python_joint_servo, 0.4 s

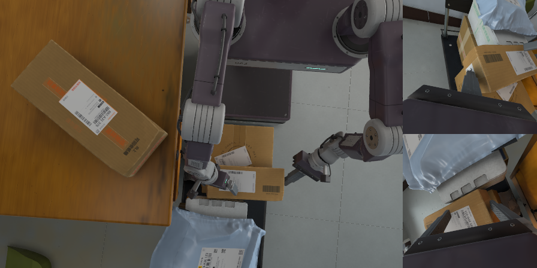R joints 4 77 89 101 20 -89, 516 -133 549, 31 32 -90, -18 -91 -38, 110. L joints 9 92 94 133 47 14, 483 115 505, 51 -46 -72, -45 -86 23, 0. Torso joints 525. Camera 434 -213 1704, -9 0 -100, -7 100 1
right.servo_j([0.075, 1.351, 1.559, 1.768, 0.353, -1.555])
right.gripper.move(0.110)
left.servo_j([0.165, 1.607, 1.636, 2.322, 0.829, 0.236])
left.gripper.move(0.000)
torso.move(0.525)

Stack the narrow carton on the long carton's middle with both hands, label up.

right.servo_j([0.058, 1.326, 1.584, 1.792, 0.356, -1.562])
left.servo_j([0.142, 1.583, 1.670, 2.346, 0.838, 0.228])
